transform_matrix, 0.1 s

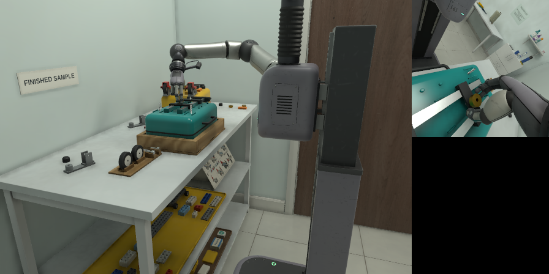R 469 -145 927, 0 -1 -100, -30 95 -1, 33, tips 12 16 104, 20 63 106, 6 62 105, -9 33 56. Base. Camera -35 922 1153, 33 -89 -31, -94 -35 -1
matrix: -0.953 -0.303 0.001 0.469 -0.303 0.953 -0.011 -0.145 0.003 -0.010 -1.000 0.927; gripper: 0.033; thumb: 0.012 0.016 0.104; index: 0.020 0.063 0.106; middle: 0.006 0.062 0.105; ring: -0.009 0.033 0.056
base: 0.000 0.000 0.000

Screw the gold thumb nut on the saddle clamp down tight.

matrix: -0.600 -0.800 0.000 0.468 -0.800 0.600 -0.002 -0.144 0.002 -0.001 -1.000 0.927; gripper: 0.024; thumb: 0.012 0.021 0.104; index: 0.020 0.056 0.106; middle: 0.006 0.057 0.105; ring: -0.009 0.033 0.055
